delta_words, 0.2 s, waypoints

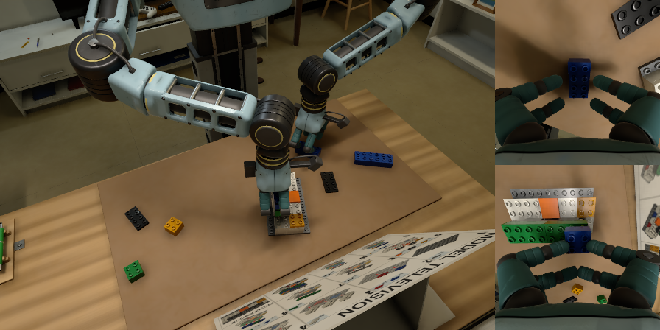R 25 577 401, 0 100 0, 4 0 -100, 20, tips 19 -17 109, 19 19 110, -19 7 103, -19 -6 103. L 134 646 627, 0 100 0, -50 0 -87, 36, tips 19 26 111, 19 -26 110, -19 -26 110, -19 26 110. Base. Camera 682, -4 75 66, 100 5 0

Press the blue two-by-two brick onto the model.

R down 1 away 1 tipnear 2 close 15t500509494i500484489m500499499r500500499 L right 0 open 1t500500500i500499500m500499500r500501500
